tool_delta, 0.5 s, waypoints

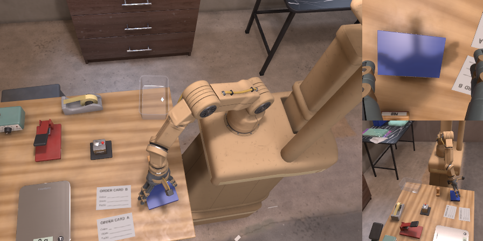R 8 1042 281, 2 95 -31, -87 -13 -47, 106, tips 0 -64 122, 10 63 123, -10 63 123. Camera 1863, 7 88 47, 100 -8 0

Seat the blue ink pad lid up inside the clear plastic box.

R495487502506494521500i500500500m500500500
